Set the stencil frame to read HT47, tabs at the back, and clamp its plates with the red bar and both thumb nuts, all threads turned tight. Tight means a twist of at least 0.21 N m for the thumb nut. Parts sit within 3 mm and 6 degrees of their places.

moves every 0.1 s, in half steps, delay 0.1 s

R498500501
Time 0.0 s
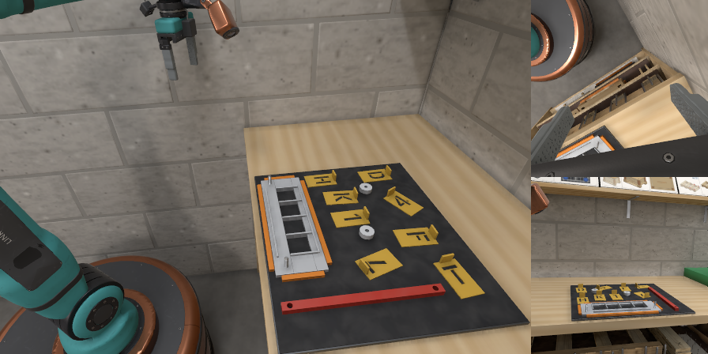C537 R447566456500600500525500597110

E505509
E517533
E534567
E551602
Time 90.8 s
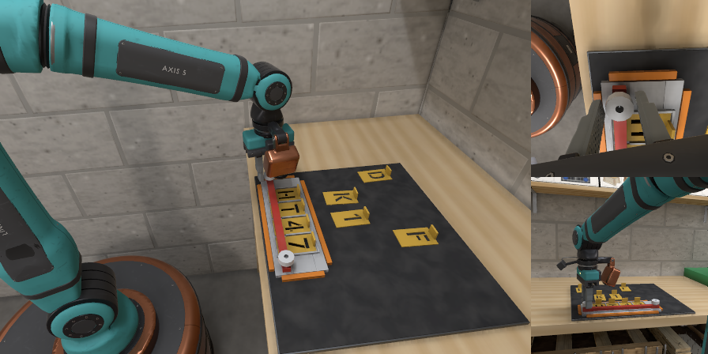C537 R501618407500600500588500548036

R499500502500358500500
R499498501499358499500
R498498501499358498500
R498498501499358498500
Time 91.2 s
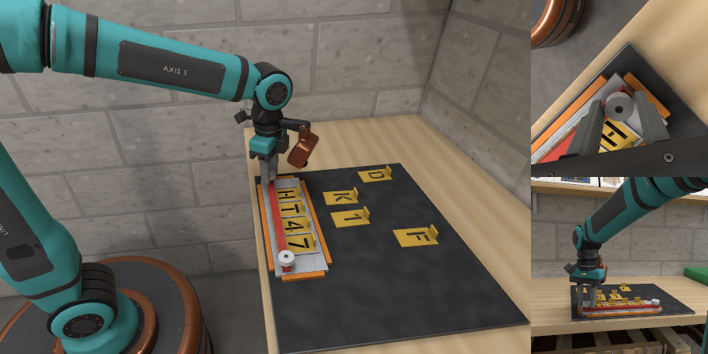C537 R501618407500600500525500597036

R498498500500358500500
R498498500500358500500
R498498499500358500500
R499500502500358500500
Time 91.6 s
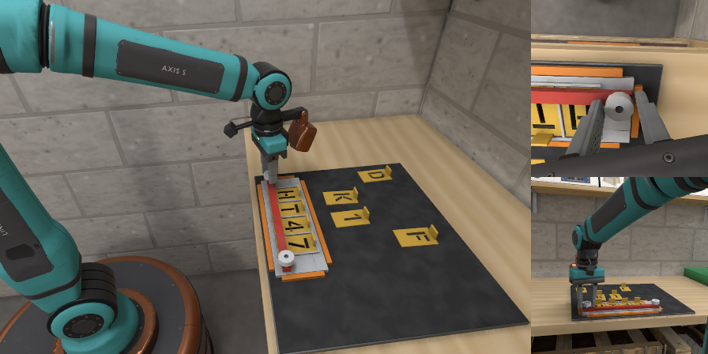C537 R501618407500600500447500585036

R499500502500356500500
R498500501500356500500
R498498501500356500500
R500498500498358501500
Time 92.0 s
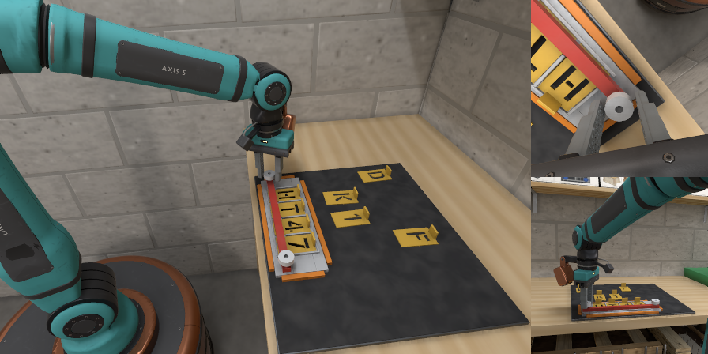C537 R501618407501600500402501519036

R500498500498358500500
R500500502498358500500
R497498501499362502500
R497498501499390502500
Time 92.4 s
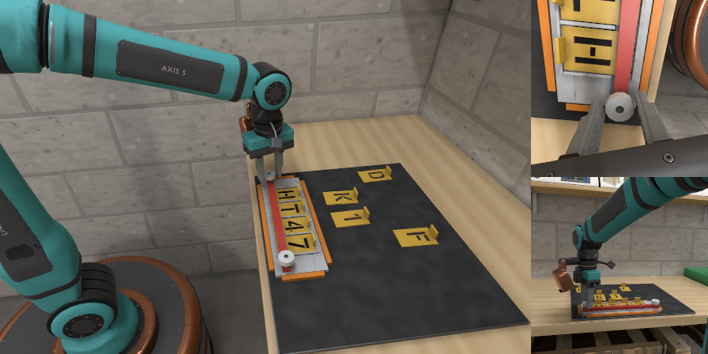C537 R501618407501600500419501442036

R499498502499426502500
R498500501500462500500
R498500501500484500464
hold
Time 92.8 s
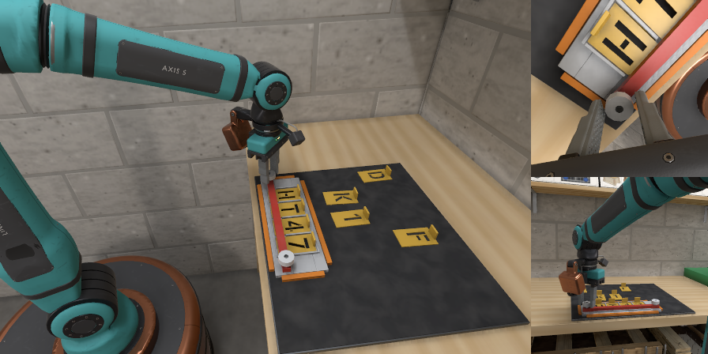C537 R501618407500600500450500413036

R498498501
hold
R498498501500502500500
R498498501500510500500
R498498501500524500500
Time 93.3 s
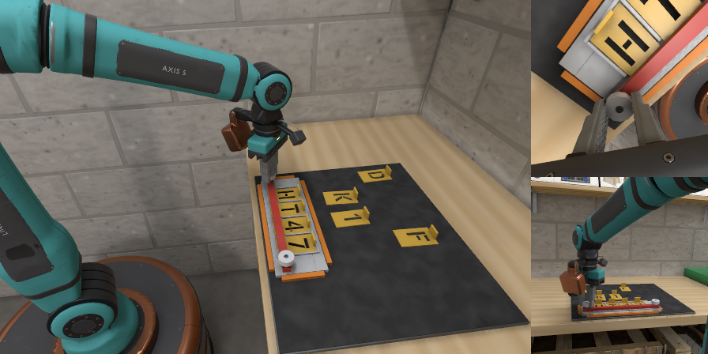C537 R501618407500600500450500413027

R498498501500558500500
R498500501500596500500
R498500501500626500500
R499500501500638500500
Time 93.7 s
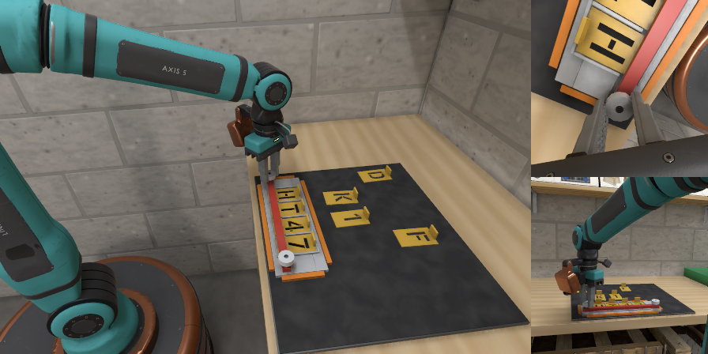C537 R501618407500600500418500443027

R499500502500642500500
R499500502500642500500
R498500500500642500500
R498500500500642498500
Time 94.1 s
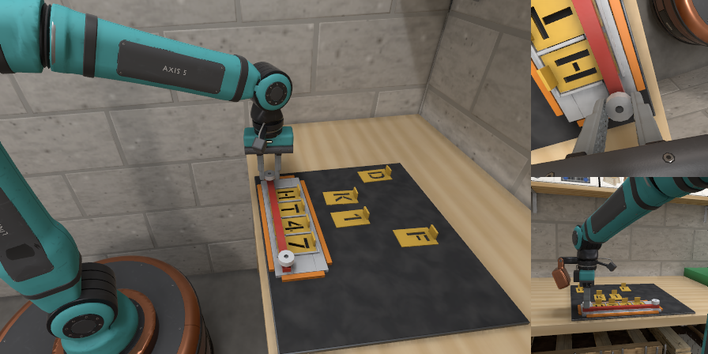C537 R501618407500600500402500521027

R498500500500644500500
R498500501500644500500
R498500501502644499500
R499500501501642499500
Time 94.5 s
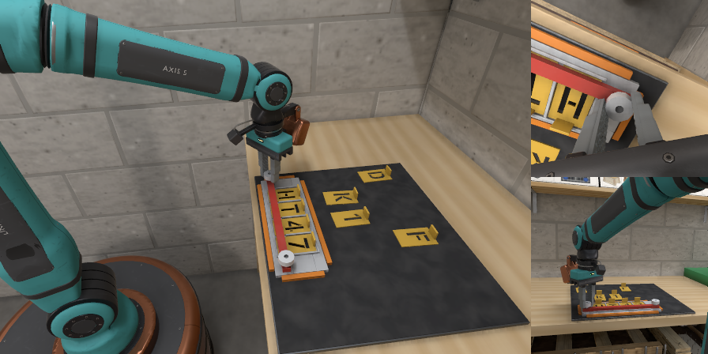C537 R501618407500600500448500586027

R499500502501642498500
R499500502500642500500
R500500502500642500500
R498500500500642498500
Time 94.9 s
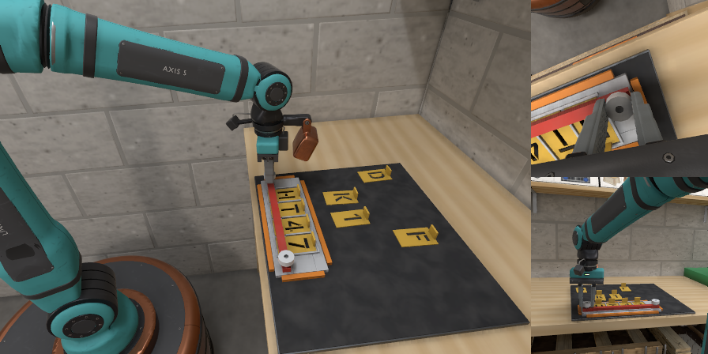C537 R501618407500600500526500596027

R498500501499644498500
R498500501500644500500
R498500501500644500500
R499500502500642500500
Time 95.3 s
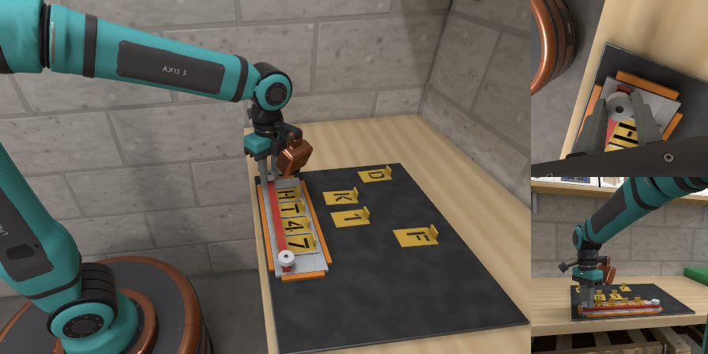C537 R501618407500600500589500546027

R499500502500642500500
R499500502500642500500
R498500500500642500500
R498500500500642500500
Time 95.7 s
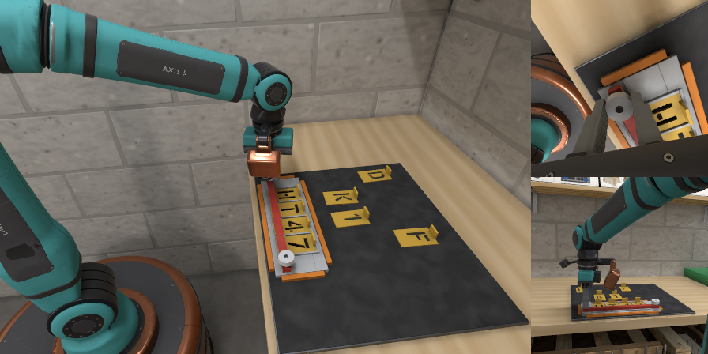C537 R501618407500600500595500468027

R498500501500618500500
R498500501500584500500
R498500501500544500500
R499500501500520500500
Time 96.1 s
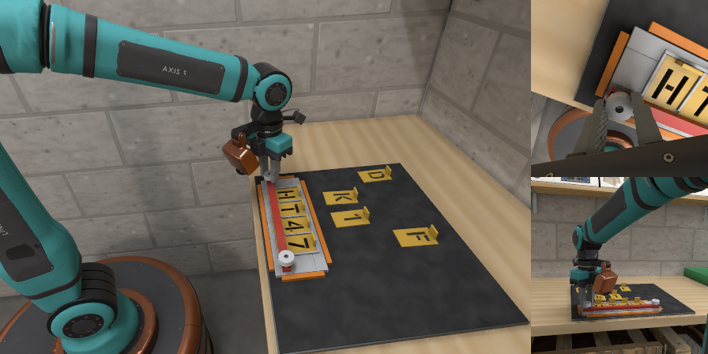C537 R501618407500600500563500423027

hold
hold
hold
R499500502500500500510
R499500502500500500509
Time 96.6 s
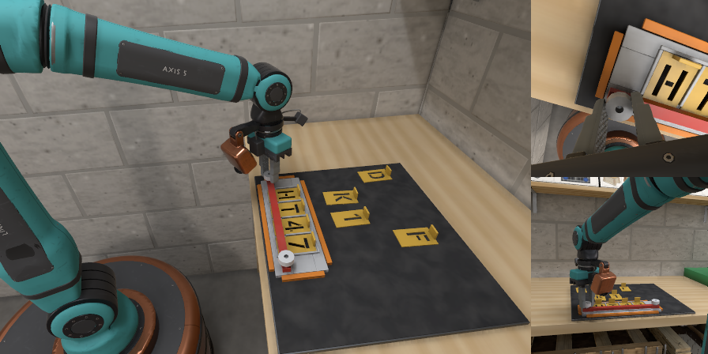C537 R501618407500600500561500421027

hold
hold
R497498500500490500500
R497498500500462500500
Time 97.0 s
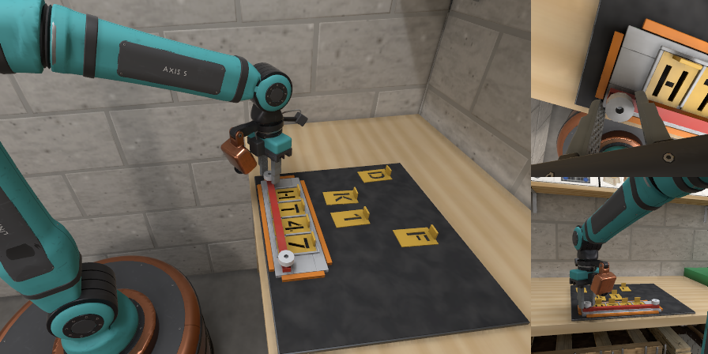C537 R501618407500600500562500421036

R500496500498428499500
R500498500498394499500
R499498501499374499500
R498498501500362500500
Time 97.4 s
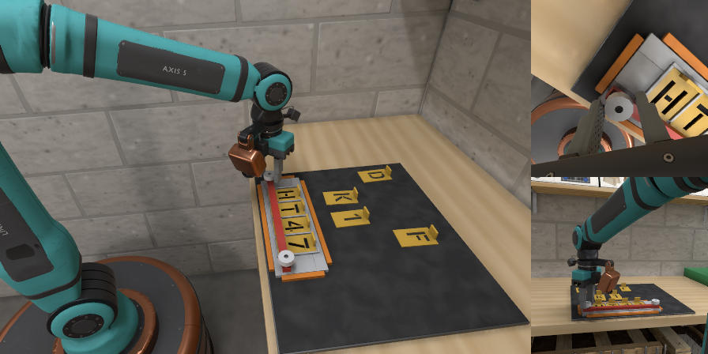C537 R501618407500600500592500461036

R498498501500358500500
R498498500500358500500
R498500502500358500500
R498498502500358500500
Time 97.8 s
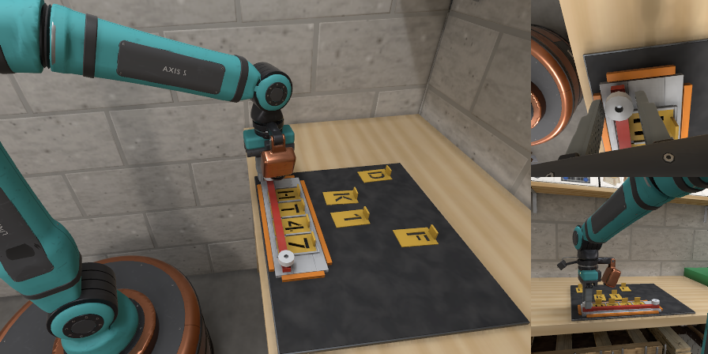C537 R501618407500600500592500539036

R499498502500358500500
R499498502498358499500
R499500501499358499500
R498500501500356500500
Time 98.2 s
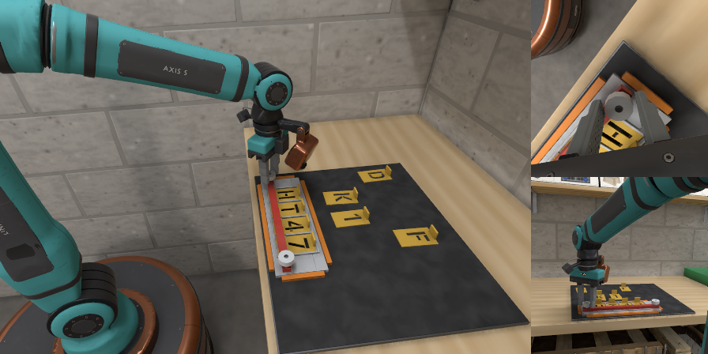C537 R501618407500600499535500594036

R498498501500356500500
R498498500500356500500
R498498500500358500500
R498498499500358500500
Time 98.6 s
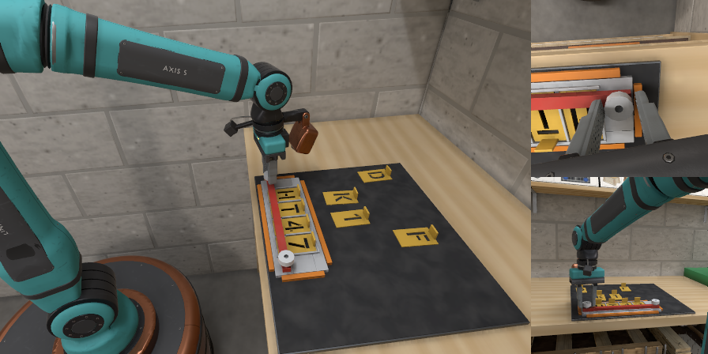C537 R501618407500600499455501589036

R500500500500358500500
R499498502500358500500
R498500501500358500500
R498498501500358500500
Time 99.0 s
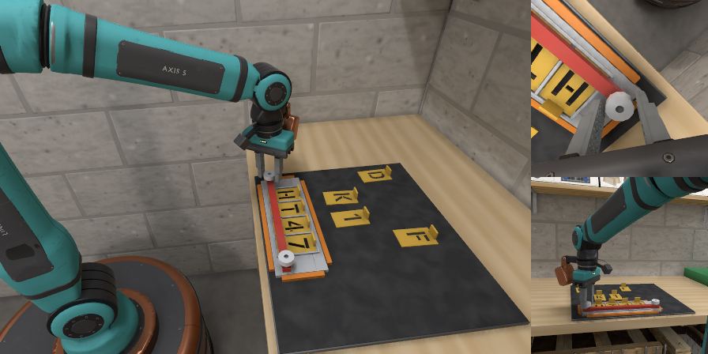C537 R501618407501600500404501529036

R498498501500358500500
R498498500500358500500
R498500502500356502500
R499500502497356501500
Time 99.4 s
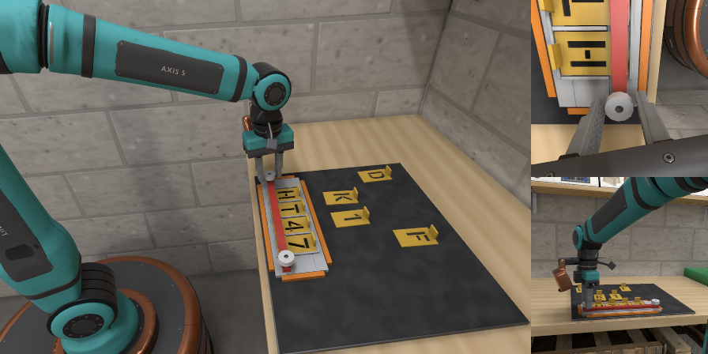C537 R501618407501600500413501450036

R499500502497360501500
R499498501500372500500
R498498501500390500500
R500498500500426500500
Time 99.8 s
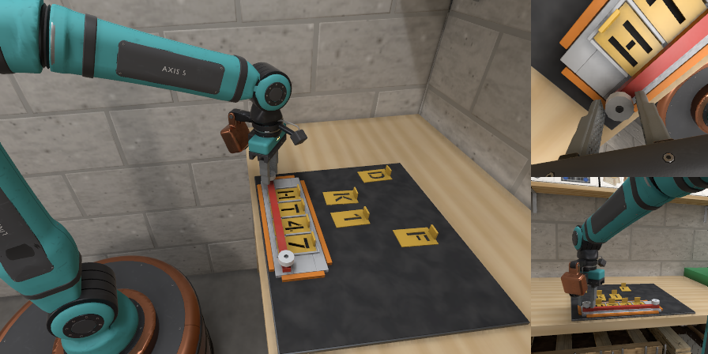C537 R501618407500600500471500404036

R500498500500462500464
hold
hold
hold
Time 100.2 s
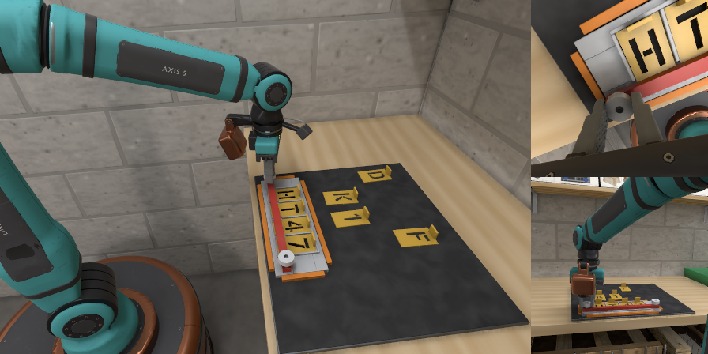C537 R501618407500600500488500401027

R498500500500506500500
R498500500500532500500
R498500500500564500500
R498500500500600500500
R498500501500622500500
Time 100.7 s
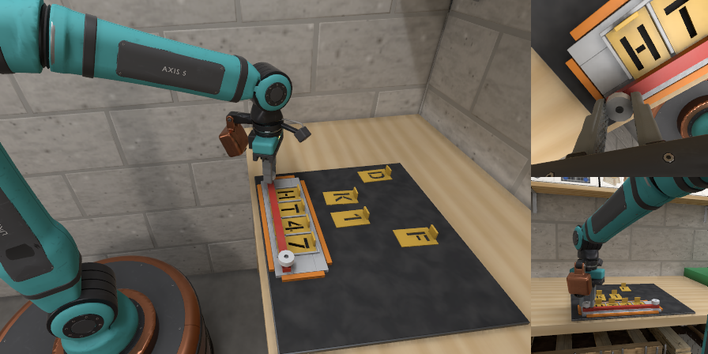C537 R501618407500600500460500408027

R498500501500636500500
R498500501500640500500
R499500501500642500500
R499500502500642500500
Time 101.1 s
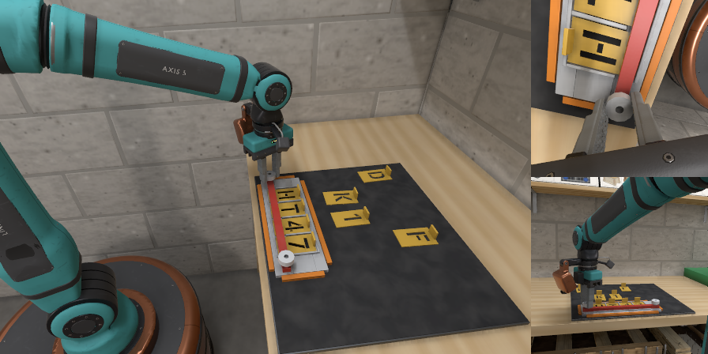C537 R501618407500600500407500463027

R499500502500642500500
R498500502500642500500
R498500502500644500500
R499500502502644500500
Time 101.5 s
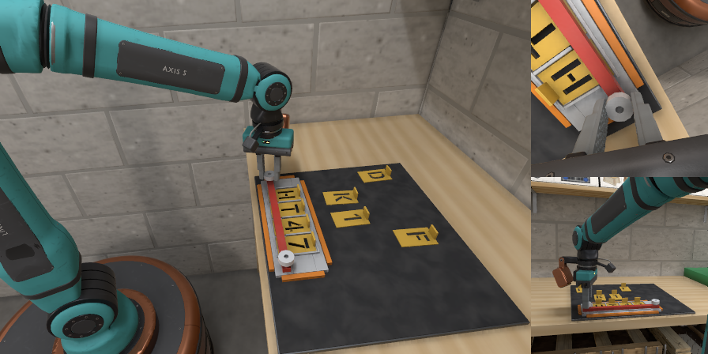C537 R501618407500600500409500543027

R499500503502644499500
R500500503502642499500
R499500502501642498500
R499500502501642498500
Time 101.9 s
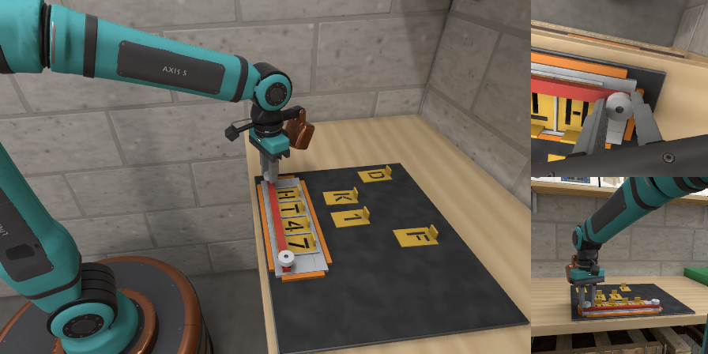C537 R501618407500600500469500595027

R499500502501642498500
R500500502500644498500
R500500500500644498500
R500500500499644498500
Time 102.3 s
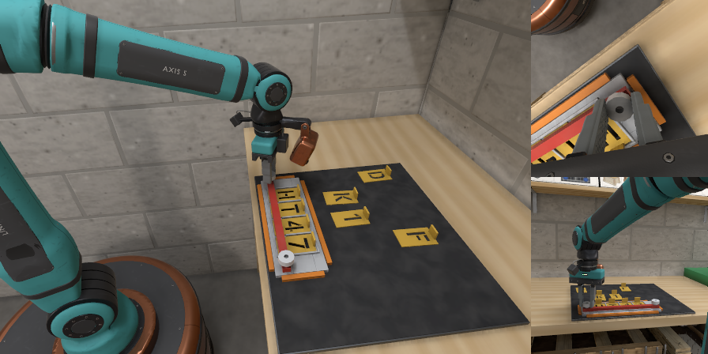C537 R501618407500600500548500588027

R500500500499642498500
R500500500499642498500
R500500500500642500500
R500500500501642498500
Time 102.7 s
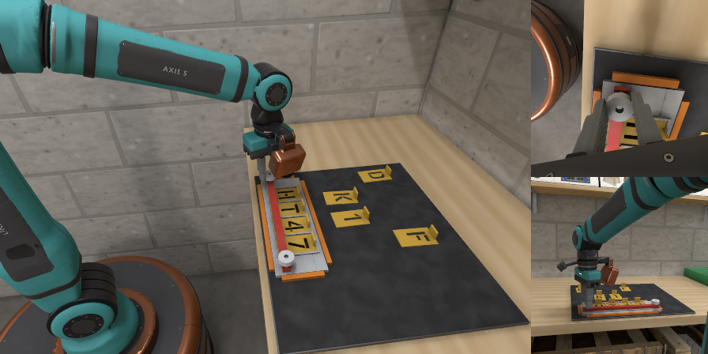C537 R501618407500600500597500525027

R500500500500642498500
R498500500500642500500
R498500500500632500500
R498500501500616500500
